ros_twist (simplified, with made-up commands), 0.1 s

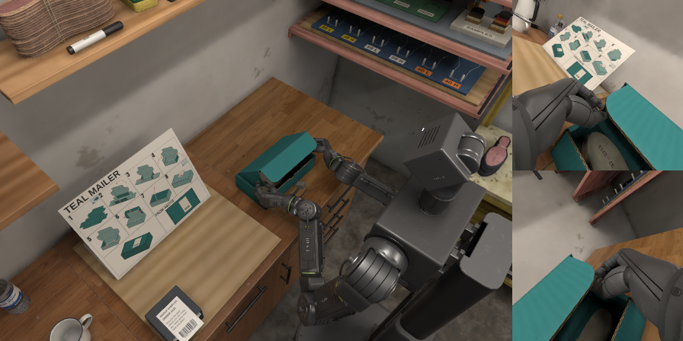R 519 -202 1030, 92 31 -24, 32 -95 0, 1, tips 13 34 104, 16 47 105, 6 47 106, -11 43 101, -23 42 91. L 531 46 1028, 85 -47 -25, -49 -87 -1, 1, tips 14 -34 104, 17 -48 106, 3 -47 107, -10 -42 101, -23 -41 91. Base. Camera 60 637 2082, 39 -47 -79, -76 -65 1

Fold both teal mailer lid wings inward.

right_twist: {linear: {x: -0.004, y: -0.003, z: -0.001}, angular: {x: 0.00, y: 0.00, z: 0.00}}
right_gripper: {position: 0.002}
right_thumb: {thumb_x: 0.000, thumb_y: -0.036, thumb_z: 0.005}
right_index: {index_x: -0.004, index_y: 0.024, index_z: 0.005}
right_middle: {middle_x: 0.003, middle_y: 0.020, middle_z: 0.005}
right_ring: {ring_x: 0.000, ring_y: 0.014, ring_z: 0.000}
right_little: {little_x: 0.000, little_y: 0.009, little_z: 0.000}
left_twist: {linear: {x: 0.000, y: 0.000, z: 0.000}, angular: {x: 0.00, y: 0.00, z: 0.00}}
left_gripper: {position: 0.000}
left_thumb: {thumb_x: 0.000, thumb_y: 0.000, thumb_z: 0.000}
left_index: {index_x: 0.000, index_y: 0.000, index_z: 0.000}
left_middle: {middle_x: 0.000, middle_y: 0.000, middle_z: 0.000}
left_ring: {ring_x: 0.000, ring_y: 0.000, ring_z: 0.000}
left_little: {little_x: 0.000, little_y: 0.000, little_z: 0.000}
cmd_vel: {linear: {x: 0.000, y: 0.000}, angular: {z: 0.00}}
